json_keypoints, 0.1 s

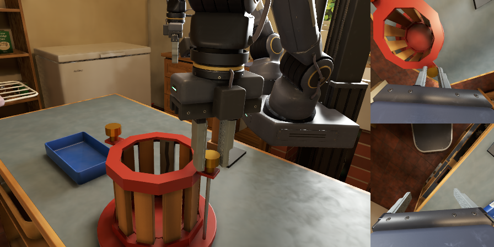R 444 -37 1022, 0 0 -100, 0 100 0, 110. L 363 632 988, 0 1 -100, -94 -34 0, 26. Base. Camera 402 954 1180, 0 -92 -40, -100 -1 3
{"right": {"points": [444.1, -36.7, 1142.3, 443.9, -101.9, 1022.4, 444.0, 28.1, 1022.2]}, "left": {"points": [363.1, 630.9, 1107.9, 341.3, 624.1, 987.8, 384.8, 640.0, 987.9]}, "base": [0.0, 0.0, 0.000]}

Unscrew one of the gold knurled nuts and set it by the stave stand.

{"right": {"points": [444.1, -37.0, 1142.2, 444.0, -102.1, 1022.2, 444.0, 27.9, 1022.1]}, "left": {"points": [362.5, 629.7, 1107.7, 350.9, 615.9, 987.7, 374.8, 642.9, 987.7]}, "base": [0.1, -0.1, -0.001]}
